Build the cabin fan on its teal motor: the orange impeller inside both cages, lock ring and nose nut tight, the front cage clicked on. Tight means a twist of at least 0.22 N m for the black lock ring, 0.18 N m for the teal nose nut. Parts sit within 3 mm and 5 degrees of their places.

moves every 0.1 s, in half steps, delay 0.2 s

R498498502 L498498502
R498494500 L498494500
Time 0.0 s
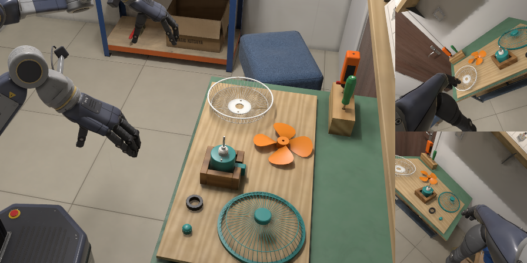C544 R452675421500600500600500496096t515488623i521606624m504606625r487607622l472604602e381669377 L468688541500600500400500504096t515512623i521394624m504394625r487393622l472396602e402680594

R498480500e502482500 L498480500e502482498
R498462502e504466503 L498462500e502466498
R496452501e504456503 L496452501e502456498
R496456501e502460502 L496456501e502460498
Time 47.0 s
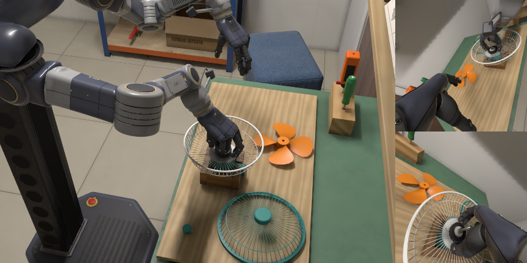C544 R518734475500600499596500472053t515512625i523581626m507581625r490540565l478539559e468648416 L526709543499600499434500575096t515512623i524394624m507394625r490460566l479461560e458702601

R498498498502416498500
R500498498502430498500e481462484
R500500498502438500500
R500498498502448500500e501452518
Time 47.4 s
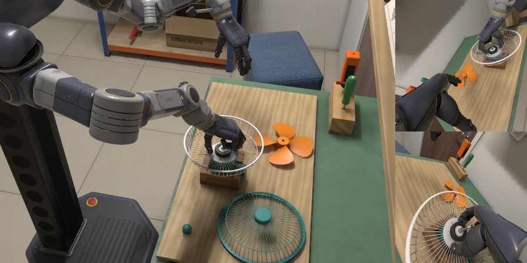C544 R517734475500600499593500537053t515513625i523581626m507581625r490540566l478539560e461640407 L525709543499600499434500575096t515512623i524394624m507394625r490460566l479461560e458702601

R502494500502460498500e498488502
R502496500500466498500e489532473
R498500498500466500500
R498500498500466500500e478586455
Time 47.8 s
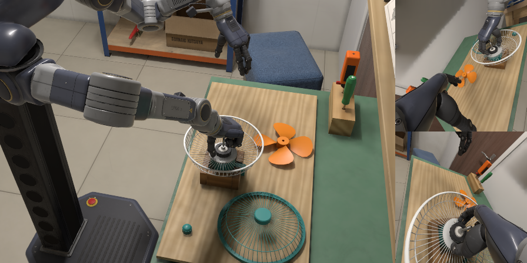C544 R518733475500600500576500565053t515513625i523581626m507581625r490540566l478539560e460637406 L526710543499600499434500575096t515512623i524394624m507394625r490460566l479461560e458702601

R498498500500466500500e478594463
R498498500500454500500e480610478
R498498502500438500500e484622497
R496500499500426500500e500610522
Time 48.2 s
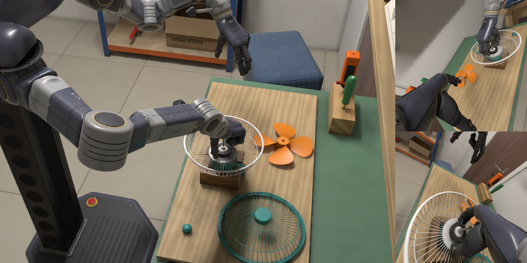C544 R518733475500600500554500584053t515513625i523581626m507581625r490540566l478539560e455657399 L525709543500600499434500575096t515512623i524394624m507394625r490460566l479461560e458701601

R496502497500414500500
R498502500500404500500t500504500i500496500m500496500
R498498502500400500500t500505500i500495500m500495500
R498498502498406498500i500495500m500495500e564482590
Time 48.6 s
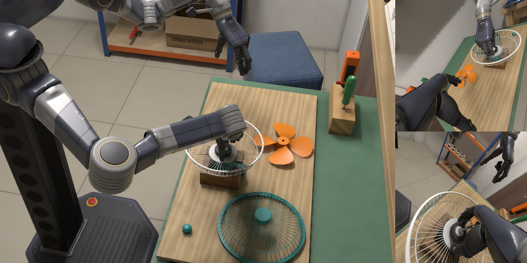C544 R518734474499600501493499600052t515513625i523580626m507580625r490540566l478539560e459673407 L526709543500600499434500575096t515512623i524394624m507394625r490460566l479461560e458702601

R498496502498438498500t500504500i500495500m500495500
R498496500498476500500t500507499m500498500
R496498497498508500500t501523495i499490498m499491498r500500497l501501498
R498498498498534500500t502537488i498483495m499485494
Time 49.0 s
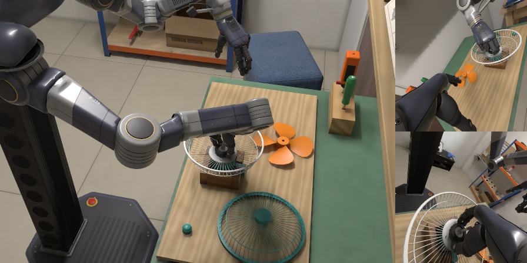C544 R518734475500600501449499586043t516516625i524575626m507575625r490540566l478539560e468671420 L526710543499600499434500575096t515512623i524394624m507394625r490460566l479461560e458702601

R498498498500568500500t504538487i498481495m499483494r500500497l501500497e462510440
R498498500500594498500t504536488i498480495m500482494r500500497l501500498
R496498499500600498500t504533490i498481496m500484495l500500498e441498424
R498496500500598498500t503528493i498485497m500487497r500500497l500500498e459458439
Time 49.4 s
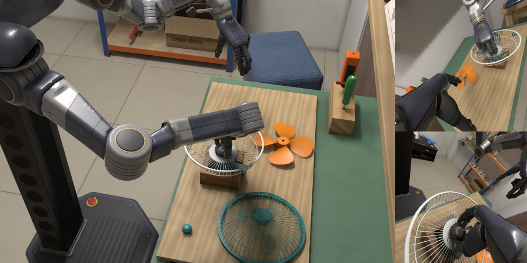C544 R518734475500600500493500600039t515520624i524574625m506574625r490540563l479539557e459673407 L526709543499600499434500575096t515512623i524394624m507394625r490460566l479461560e458702601

R498496500500580500500t503522495i499488498m500490498r500500497l500500498e481424460
R498498500500560500500t503516497i499491498m500493498l500501498e501410484
R498498500500550500500t502511498i499493499m500495499r500501497l500501498e514410503
R498498498500548500500t502509499i499494499m500496499l500501498
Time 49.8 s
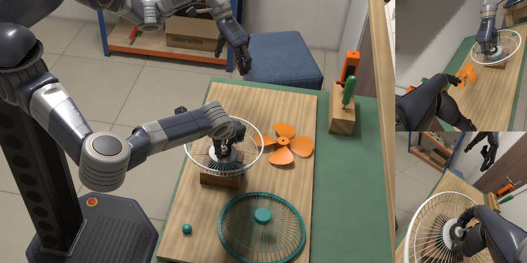C544 R518734475500600500552500586040t514519625i524574626m506574625r490540559l479540554e454659398 L526709543499600499434500575096t515512623i524394624m507394625r490460566l479461560e458702601

R496498497500546500500m500495499l500501498e523412531
R496498497500542500500t502514497i499491498m500493498r500501499
R496498499500540500500t503518496i499489498m500491497l500501499e520446536
R496498499500540500500r500501499
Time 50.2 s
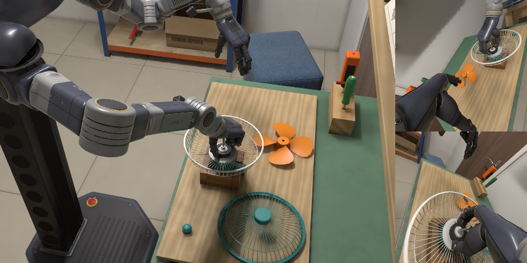C544 R518734475500600500577500563041t515518625i524575626m507575625r490541557l478541552e459641404 L526709543499600499434500575096t515512623i524394624m507394625r490460566l479461560e458701601

R496498499500540500500t503521496i498488498m499489497r500501499e506514503
R496498499500540500500t503522495i498487497
R496498499498558500500t503521495r499501499
R498498500498584500500e526546523
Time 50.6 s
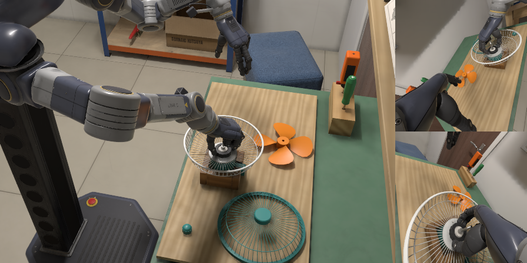C544 R518734475500600501592500538040t515519624i524575626m506574625r490542556l478542551e460641406 L526709543499600499434500575096t515512623i524394624m507394625r490460566l479461560e458702601

R498496500500602500500t503519496e543538555
R498496500500608500500
R498496500498608500500e546538578
R498496500498608502500e541532585
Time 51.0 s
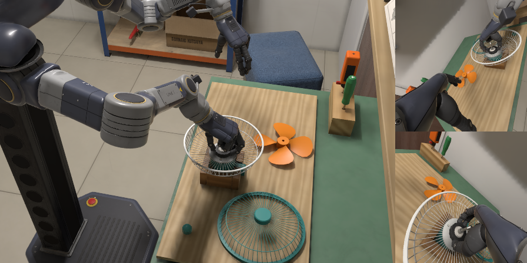C544 R518734475500600501595500468040t516519624i524574625m506574625r489543556l478542551e467651415 L526710543499600499434500575096t515512623i524394624m507394625r490460566l479461560e458702601

R498496500498608502500i498488498m500491498
R496496499498610500500e525536582
R496496499500610500500t503519496i498489498
R496494499500608502500t502518496i499490498m501492497
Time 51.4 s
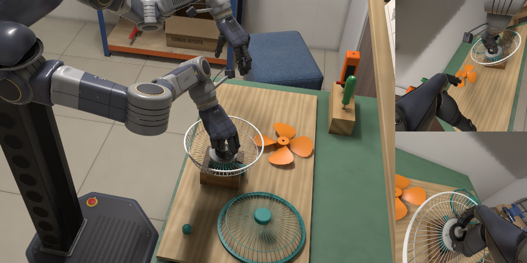C544 R518734475501600500542500409040t515519625i523574626m506574625r489543556l478542551e474659433 L526710543499600499434500575096t515512623i524394624m507394625r490460566l479461560e458702601

R494496499500590502500t502508499i500495499m500496499e507526560
R494496499500562502500t501500500i501500500m499500500
R494494499500534502500t501498500i500501500m499501500
R494496499500514502500t501497500i499503500m500502500
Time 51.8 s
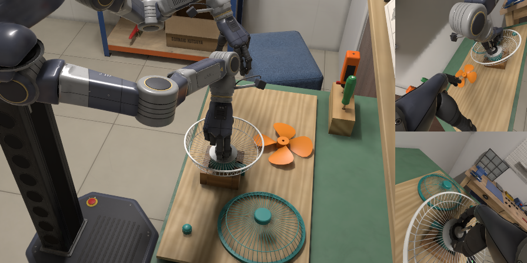C544 R518734475501600500478500403042t515518625i524575626m506575626r489543556l478542551e476664445 L526709543499600499434500575096t515512623i524394624m507394625r490460566l479461560e458702601

Rt501496500i499504500m500503500
R496500499502500500500t500495500i500505500m500505500r500499502l500499502
Rt500497500m500504500r500499503
Rr500498507l501498506
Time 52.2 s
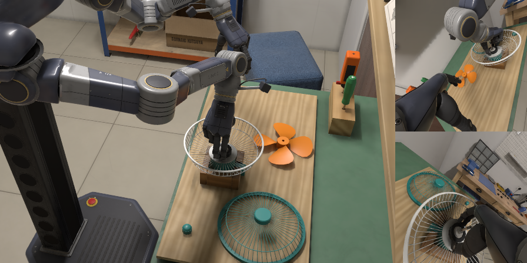C544 R518733475500600500472500404050t516514625i523579626m505578626r490542556l478542551e476665446 L526709543500600499434500575096t515512623i524394624m507394625r490460566l479461560e458702601

Rm501501500r500500505l501499503
R496498499500490500500r500500503l501498503
R496498499500476500500r500500502l501499503
R498498498500450500500r500500502
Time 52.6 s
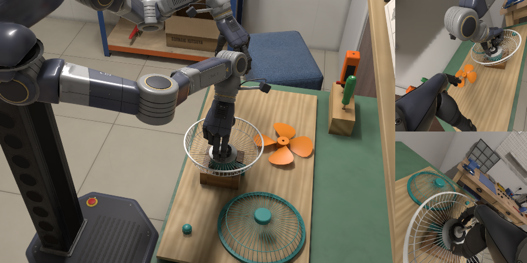C544 R518734475500600500475500403054t515512625i524581626m506581626r490541562l478540556e476665445 L526709543499600499434500575096t515512623i524394624m507394625r490460566l479461560e458702601

R499498496500418500500r500500502e497470453
R496500497500402500500r500500502l500500501
R496500497500398500500l500500501e486468432
R498502500500398498500
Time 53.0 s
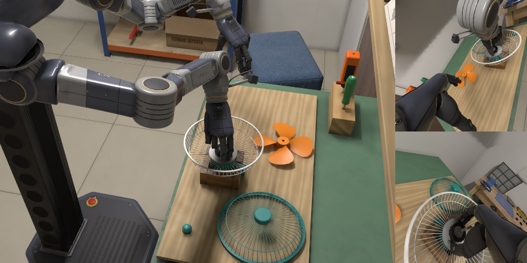C544 R518734475500600500530500405054t515512625i524581626m506581626r490541565l479539559e475660435 L526709543499600499434500575096t515512623i524394624m507394625r490460566l479461560e458702601

R498502500500398500500r500499501e474466424
R496502499500398500500e467462425
R496500497502400500500
R498500498502400500500e455470426
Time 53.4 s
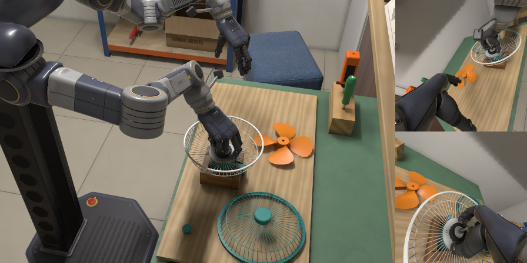C544 R518734475500600499589500454054t515512625i524581626m506581626r490540566l479539560e470652419 L526709543499600499434500575096t515512623i524394624m507394625r490460566l479461560e458702601

R498498498502398500500t500502500i500498500m500498500
R498498498502414500500t500510500i500490500m500490500e467466459
R500498498502440498500t500512500i500488500m500488500
R500498500502454498500t499512500i500495500m500498500e495462503
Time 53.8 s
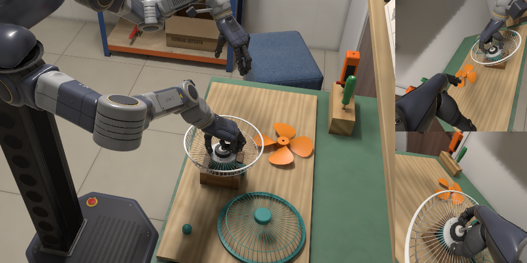C544 R517735475499600499597501526049t516515625i524578626m506578626r490540566l479539560e461645406 L525709543500600499434500575096t515512623i524394624m507394625r490460566l479461560e458702601

R496500501502456502500t500504499i499496499m500497498
R498498502502460500500t502520495i498489497m500489496r500500498l500501498
R500498500502474498500t504532489i498479495m499480493r500500497l501500497e502486509
R498498500500494498500t505538486i498478494m499479493l501501497e499508496
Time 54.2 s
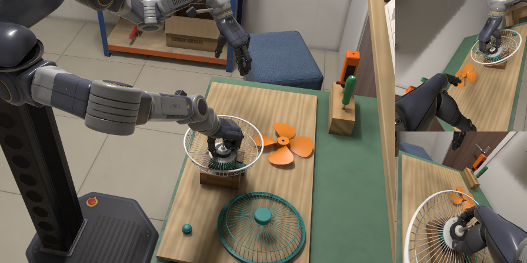C544 R518735475500600500582500557041t514520625i523576626m506576625r490540566l478539559e461636408 L526710543499600499434500575096t515512623i524394624m507394625r490460566l479461560e458702601

R496498501500516500500t505540485i498476494m499478492r500500497l501501497e498520489
R496498501500532500500r500500497
R498498502500538500500t505539485l500500498
R498498500500536500500r500500497l500500498
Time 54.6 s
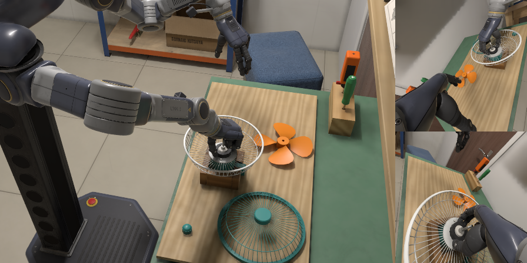C544 R518735475500600500586500550039t514521624i524575626m505574625r490540562l479540555e460639406 L526709543499600499434500575096t515512623i524394624m507394625r490460566l479461560e458702601

R498498500500522498500
Rr500501497l500501498
hold
hold
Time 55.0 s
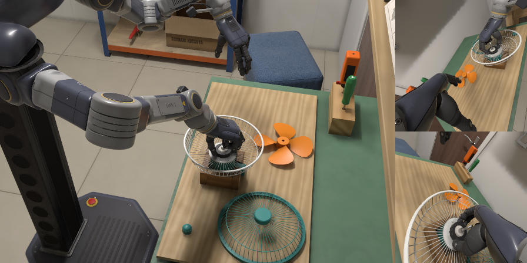C544 R518735475500600500594500535039t514521624i524575626m505574625r490540559l479540553e460644405 L526709543499600499434500575096t515512623i524394624m507394625r490460566l479461560e458702601

Rt506539485r500501498l500501498
R498498500500504500500
R498496500500520500500
R498496500500536500500m501480493r500502499e510516510
R498498500500542498500
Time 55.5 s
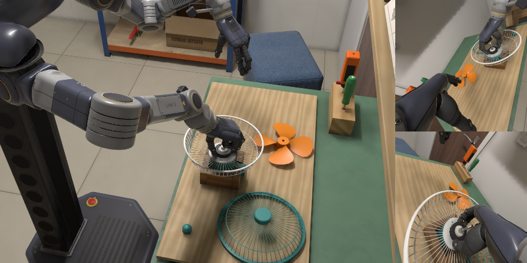C544 R518735475500600500595500532039t515521624i524575626m505574625r490541556l478542551e460645405 L526709543499600499434500575096t515512623i524394624m507394625r490460566l479461560e458702601

R498496502500542498500
R498496502500542500500e519518526
R498498502500542500500
R498496502500544498500e521514530
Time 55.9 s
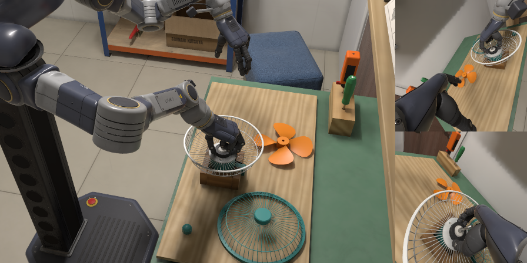C544 R518735475500600500600500501039t514520624i524575626m507574625r490543556l478542550e464649409 L526709543499600499434500575096t515512623i524394624m507394625r490460566l479461560e459702601

R498496500500544498500
R498496500500542500500t507540484
R498496500498542500500e522512537
R498496500498542500500
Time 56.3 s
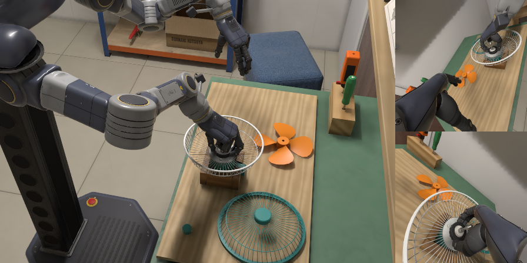C544 R518735475500600501595500468039t514520624i524574626m507574625r490543556l478542550e468653415 L526709543499600499434500575096t515512623i524394624m507394625r490460566l479461560e459702601

R500496500500542500500e518508536
R498496500500544500500
R498496500500544500500
R498496500500542500500
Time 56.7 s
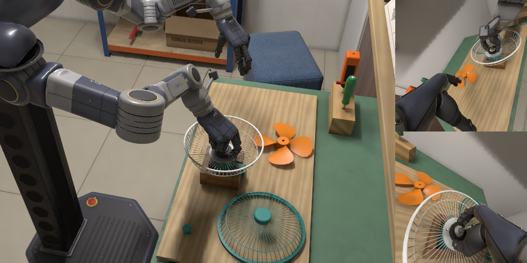C544 R518735475500600500580500440039t514520624i525574626m507574626r490543556l478542550e471655423 L526710543499600499434500575096t515512623i524394624m507394625r490460566l479461560e458702601

R496496497498542500500t511540484m498478492
R496496497498544500500e511510537
R494496497500542500500t518540485
R494498497500490500500t522540484i495481494
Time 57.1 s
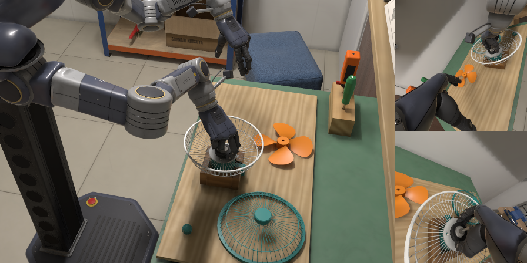C544 R518735475500600500557500418037t506521623i526572626m508575626r490543556l478542550e474659430 L526710543499600499434500575096t515512623i524394624m507394625r490460566l479461560e458702601

Rt525540484i495481494m497477491
hold
R498498500
hold
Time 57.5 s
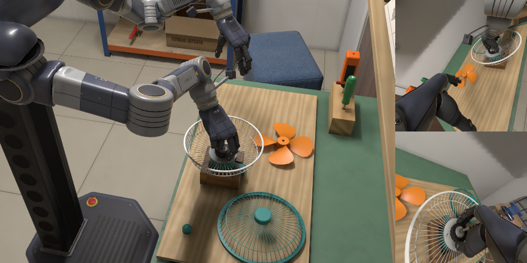C544 R518735475500600500559499419038t512520624i525574626m507574626r490543556l478542550e473659429 L525709543500600499434500575096t515512623i524394624m507394625r490460566l479461560e458702601

hold
Rt513530491i497484496m499484495
Rt504509499i499495499m500495499
R498498500500506500500t500499500i500501500m500501500
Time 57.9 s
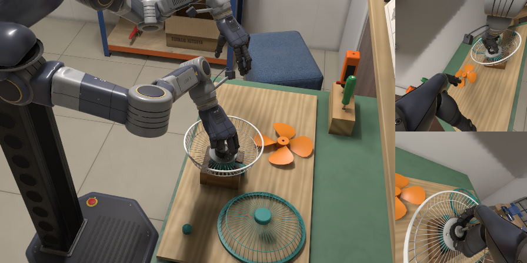C544 R518735475500600500559500419039t512520624i525574626m507574626r490543556l478542550e473659429 L526709543499600499434500575096t515512623i524394624m507394625r490460566l479461560e458702601

R498498500t500498500i500502500m500502500
Rt501497500i500504500m500503500
Rt502496500i500504500m500504500
Rt503492500i499508500m500508500r500499502l500499501
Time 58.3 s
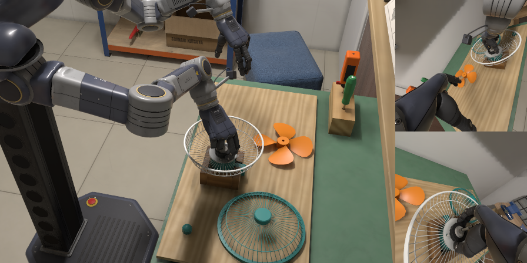C544 R518735475500600500557500418045t511517624i525576626m507577626r490543556l478542550e473659429 L526709543499600499434500575096t515512623i524394624m507394625r490460566l479461560e458702601

Rt503495500i499504500m499505500r500498506l501498505
Rt502498500i499501500m499500499r500498505l501497505
Rt502501500r500498504l501499506
Rt501501500r500498503
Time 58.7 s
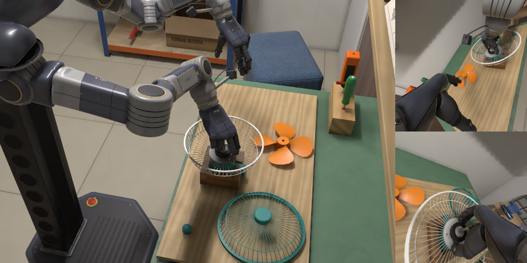C544 R518735475500600500557500418056t514511624i524582626m506583626r490541560l479540555e473659430 L526709543499600499434500575096t515512623i524394624m507394625r490460566l479461560e458702601

Rr500499503l500500503
hold
Rr500500502l500500501
Rl500500501
Rr500501502
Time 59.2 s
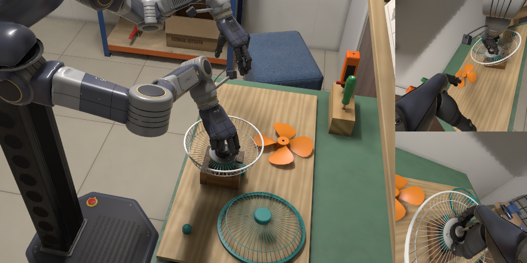C544 R518735475500600500557500418054t515512624i524581626m506581625r490540566l478539559e473659430 L526709543499600499434500575096t515512623i524394624m507394625r490460566l479461560e458702601

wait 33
R498482500m500501500 L506506489502498498500t500487502i500512502m500508500
R498462498 L519516477503498496500t500484502i500516502m500512500
R497442495 L529528463505496497500t500486501i500514501m500511500
R494430491500498500500t500504500i500496499m500496500e495460485 L540536453505494495500t500490500i500509500m500512500
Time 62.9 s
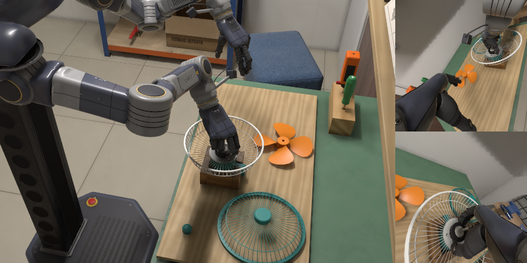C544 R518732475500600500557500418054t515512624i524581626m506581625r490540566l478539560e473657429 L527711542500600500433500574091t515506624i524401626m507398625r490460566l479461560e460702600

R485444473500486500500t500505500i500495499e483456458 L547542444508492491500t500491499i500509499m500512500
R474466452500476500500t500505500i500495500m500495500 L552546439508492491500t500489500i500509500m500512500
R467484437500470500500t500504500i500496500m500495500 L555546435508492491500t500499500i500498500m500501500
R464496430500466500500t500504500i500499500m500498500 L555546437508492491500t501489499i500504500m500505499r500500499l500500499
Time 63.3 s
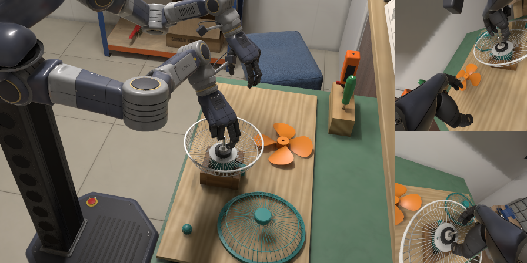C544 R516720471500600499562499422047t515516624i524577625m506578625r490540566l478539560e470649420 L537720532504600505430499571061t515491624i524416626m506414626r490460566l479461560e467702593

R464506432502466500500t501516497i499493499m500493498r500500498l501500498e439482415 L555548437508492491500t500499500m500504500r500499500e539490454
R464510434500466500500t500504500i500498500m500498500r499500500l501500500e432482420 L555548437506492489500t500497500i500504500r500499500e538488450
R464516434500466500500t501514497i499492499m500492498r500500498l500500498e426490427 L556548439506492489500t500494500i500503500m500503500
R464528434500466500500t500492502i500503501m500503502r500500501l500500501e420496430 L554548441508492491500t501480496i499509499m500509498r500500498l500499498
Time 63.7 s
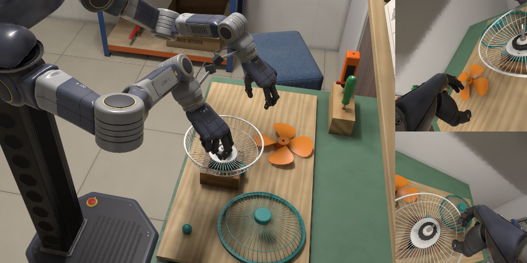C544 R509720456500600500580500440031t515526623i523572625m506572624r490540565l479539559e457645401 L550731518508599511426499567049t515484624i524420626m506420625r490460566l479461559e476700583

R464540432500466500500t500493501m500503501e416502437 L549542446506492491500t500501500i500501500m500501500r500501500l500500501
R464550432500466500500e415508445 L541536453503494493500l500500501
R465558436500466500500e417516454 L529526467503496494500
R467564439500468500500e425514464 L520514481503496494500m500498500
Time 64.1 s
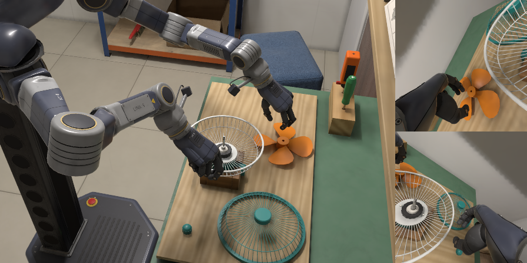C544 R502727441500600500593500463036t515522624i523573626m506573625r490540566l479539559e438645386 L562741506513598517422499563037t516476624i523424625m506425625r490460565l479461559e484698570

R470560445500472500500t500499500 L510506492
R472552454502474500500 Lt500501500
R480538468500480500500
R488524479500488500500
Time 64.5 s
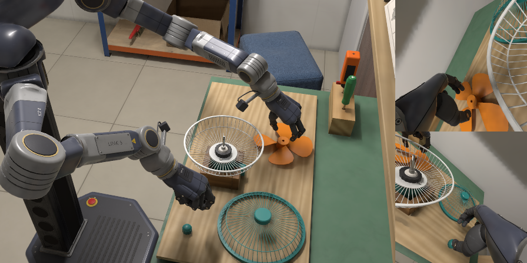C544 R495741428500600500599500486039t515520624i523574626m506574625r490540566l479539559e423648380 L566744502515597519421500561047t515484625i523422626m506422625r490460566l478461560e485697566

R494510491
hold
hold
hold
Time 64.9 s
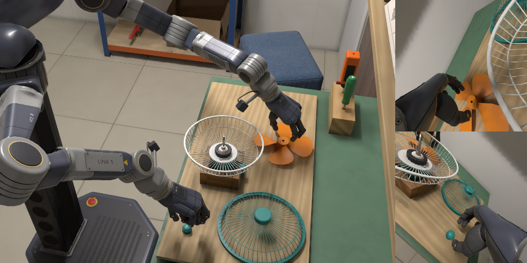C544 R493745424500600500600500494039t515520624i523574626m506574625r490540566l479539559e421649379 L566744502515597519421500561048t515484625i523422626m507421625r490460566l478461560e485697566

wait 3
R501500504 L499500504
hold
L497498504
hold
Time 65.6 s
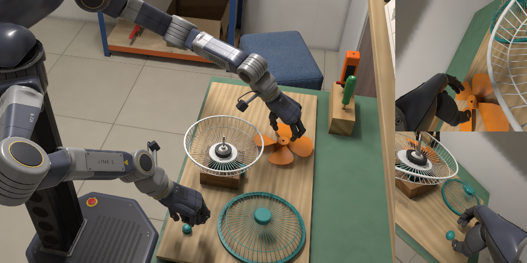C544 R493745424500600500600500494039t515520624i523574626m506574625r490540566l479539559e421649379 L566744502515597519421500561048t515484625i523422626m507421625r490460566l478461560e485697566

hold
R498512502 L498512502
R498526502 L498524502
R498536500 L498530502
R498538500t500504500i500495500m500496500 L500532502t500495500i500505500m500504500
